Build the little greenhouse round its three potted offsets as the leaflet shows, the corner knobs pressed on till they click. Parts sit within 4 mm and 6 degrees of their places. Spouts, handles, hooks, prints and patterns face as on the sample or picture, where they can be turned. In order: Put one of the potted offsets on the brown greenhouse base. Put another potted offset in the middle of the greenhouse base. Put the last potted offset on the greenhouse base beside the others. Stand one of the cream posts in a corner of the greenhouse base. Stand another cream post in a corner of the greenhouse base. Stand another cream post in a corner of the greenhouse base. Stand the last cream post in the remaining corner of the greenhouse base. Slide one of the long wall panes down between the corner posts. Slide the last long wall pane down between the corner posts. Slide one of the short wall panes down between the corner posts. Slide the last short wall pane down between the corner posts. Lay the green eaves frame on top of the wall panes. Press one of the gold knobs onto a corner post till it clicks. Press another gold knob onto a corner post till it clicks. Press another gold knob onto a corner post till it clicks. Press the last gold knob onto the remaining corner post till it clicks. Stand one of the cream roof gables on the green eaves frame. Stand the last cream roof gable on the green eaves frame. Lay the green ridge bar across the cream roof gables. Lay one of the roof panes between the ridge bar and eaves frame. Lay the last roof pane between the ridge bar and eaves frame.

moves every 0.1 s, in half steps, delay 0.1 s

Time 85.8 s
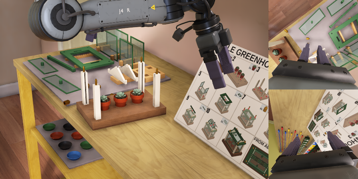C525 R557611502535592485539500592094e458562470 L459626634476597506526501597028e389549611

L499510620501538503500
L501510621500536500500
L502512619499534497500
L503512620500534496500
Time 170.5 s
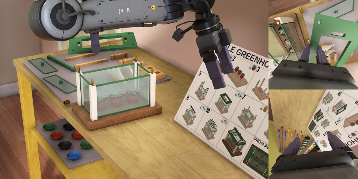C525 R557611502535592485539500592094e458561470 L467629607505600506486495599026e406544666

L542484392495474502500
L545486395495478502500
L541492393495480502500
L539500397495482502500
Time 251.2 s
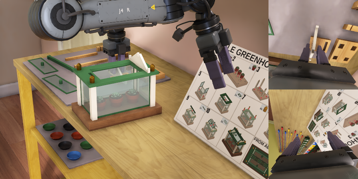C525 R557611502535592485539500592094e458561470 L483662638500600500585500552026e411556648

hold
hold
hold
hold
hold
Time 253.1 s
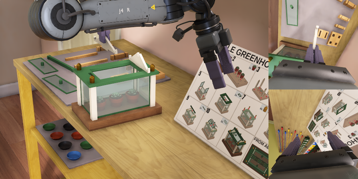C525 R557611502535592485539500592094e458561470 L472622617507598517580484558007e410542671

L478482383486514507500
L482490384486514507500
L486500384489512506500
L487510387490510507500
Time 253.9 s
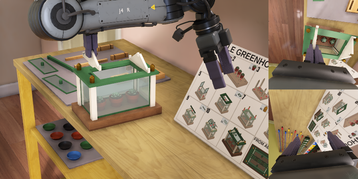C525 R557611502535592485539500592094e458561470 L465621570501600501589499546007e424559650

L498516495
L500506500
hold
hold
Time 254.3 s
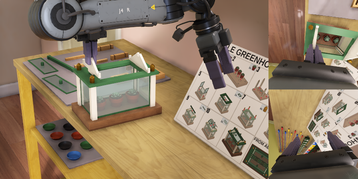C525 R557611502535592485539500592094e458561470 L465625568500600500589500545007e425560648

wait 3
L499502502
L497506501
L497510501500498500500
L499510502
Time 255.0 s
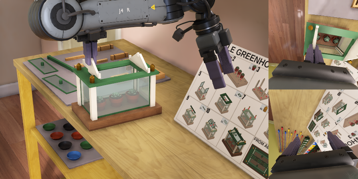C525 R557611502535592485539500592094e458561470 L465626568500600500589500545007e425560649

L500510500
L500510500
L500512500
L500508500
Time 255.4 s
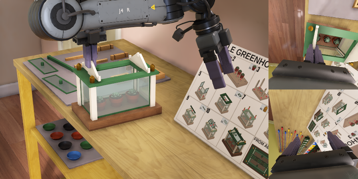C525 R557611502535592485539500592094e458561470 L465628568500600500589500546007e426560649

hold
L500502500
hold
hold
L500500500
hold
hold
hold
L500500500500500500515
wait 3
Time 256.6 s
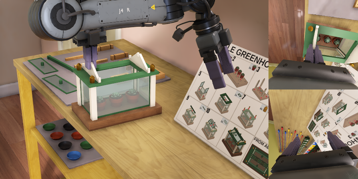C525 R557611502535592485539500592094e458561470 L465629568500600500589500546007e426560649

hold
hold
hold
hold
L500478500
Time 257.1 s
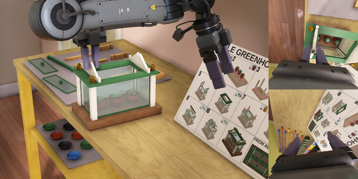C525 R557611502535592485539500592094e458561470 L465629568500600500589500546022e426560649

L499458502
L496454509
L491460520500500500497
L481478542500502500500
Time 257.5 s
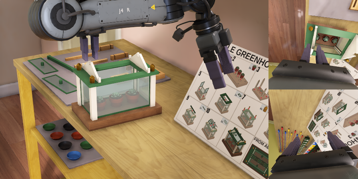C525 R557611502535592485539500592094e458561470 L464621569500600499589500546022e424559650

L471498566
L461514588498500499500
L457522601
L452526608498500499500
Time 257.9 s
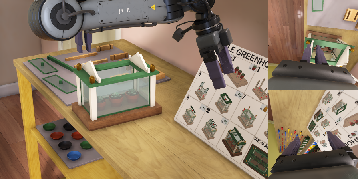C525 R557611502535592485539500592094e458561470 L457621586501600499589500545019e417551663

L453530606
L454530607498500499500
L454530607498498499500
L454530607498498499500
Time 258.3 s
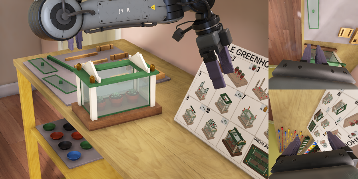C525 R557611502535592485539500592094e458561470 L446627609501600497589500545019e412533682

L454530607498496499500
L454530607500494500500
L454530607500494500500
L453532606500492500500
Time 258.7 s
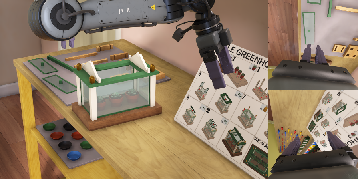C525 R557611502535592485539500592094e458561470 L436634633502600497588500548019e413515693

L453530606502492501500
L454530607502492501500
L454530607502490501500
L454532607502488501500
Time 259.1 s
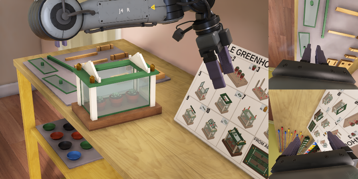C525 R557611502535592485539500592094e458561470 L426641658502600497584500554019e415505697

L455534605502488501500
L455534605502490501500
L457536601502490501500
L464536585503490503500
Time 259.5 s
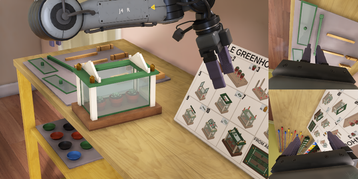C525 R557611502535592485539500592094e458561470 L416649681501600499579500561019e415504698

L475538561501492503500
L489538534502496501500
L497534512
L502520501
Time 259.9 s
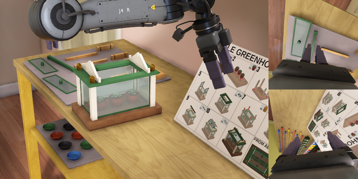C525 R557611502535592485539500592094e458561470 L411657693500600500576500565019e413511695

hold
hold
hold
hold
hold
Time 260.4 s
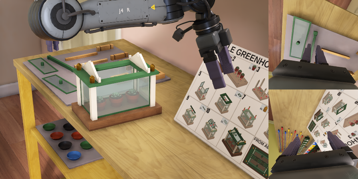C525 R557611502535592485539500592094e458561470 L411659693500600500576500565019e412513694

hold
L504518495
L509536491
L509542489
L507540494
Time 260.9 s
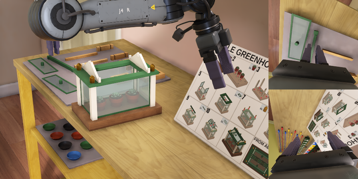C525 R557611502535592485539500592094e458561470 L412664692500600500576500565019e412517692

L503536497
L502528496
L501516498
hold
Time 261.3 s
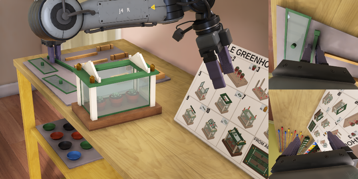C525 R557611502535592485539500592094e458561470 L413671691500600500576500564019e412525687

L499500502
L499500502500500500481
L500500500
hold
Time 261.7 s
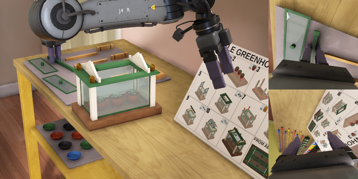C525 R557611502535592485539500592094e458561470 L413671691500600500576500564019e412526686

hold
hold
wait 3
L502480495500498500500
L507460485498496499500
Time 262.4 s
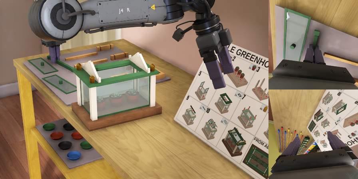C525 R557611502535592485539500592094e458561470 L413671691500600500576500564009e412526686

L518454464496490498500
L530456437496482498500
L543454414494474499500
L548452403492470499500
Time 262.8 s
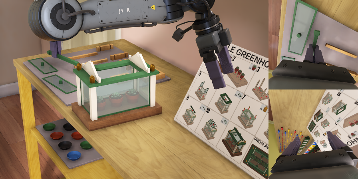C525 R557611502535592485539500592094e458561470 L417662683501600498571501571009e411517692

L549454399495468498500
L551456396495466498500
L552456398495462498500
L551456400495462498500
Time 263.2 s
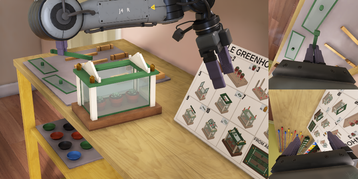C525 R557611502535592485539500592094e458561470 L428651660503600494551503586009e412512694

L552456398497462497500
L553456397499460497500
L552458398498460499500
L553458401498462499500e489546471
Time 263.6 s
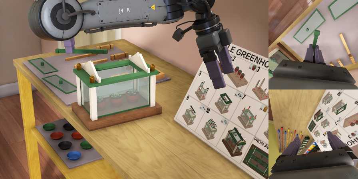C525 R557611502535592485539500592094e458561470 L440641638507600494523505597009e410516691

L554456399500464500500
L554456399501464503500
L551458400501464503500
L551458400503466503500
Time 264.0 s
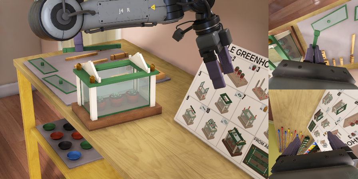C525 R557611502535592485539500592094e458561470 L451631615508600496494505600009e406528682

L553460401502470505500
L554462399502472505500
L552464403502474505500
L552470407502478505500
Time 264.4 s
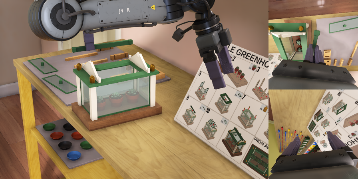C525 R557611502535592485539500592094e458561470 L463622592505600499469503595009e411547666

L540484419499482506500
L530498439500488504500
L517514466499494502500
L510524487500496500500
